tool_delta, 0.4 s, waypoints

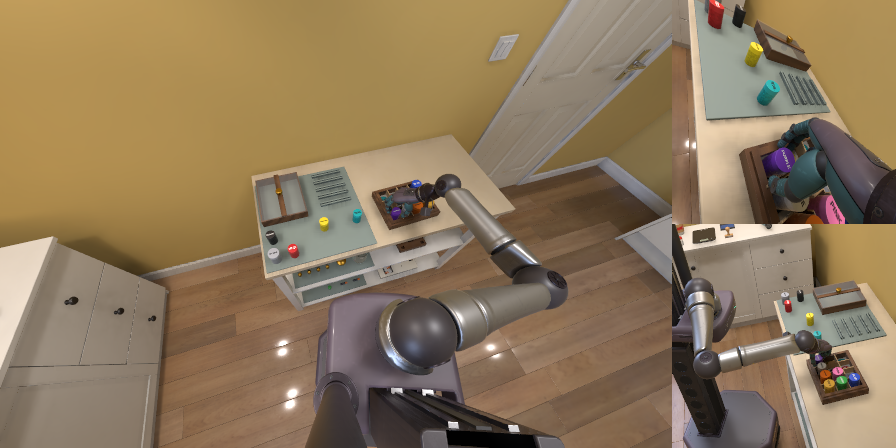R 245 754 510, -2 100 -1, -88 -1 48, 43, tips 15 18 124, 24 76 126, 6 76 125, -10 41 61, -22 40 55. Base. Camera 811, 0 86 52, 100 0 0

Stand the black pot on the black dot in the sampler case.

R519522453500500500505t500497500i500503500m500503500r500500505l501499504 B500500500
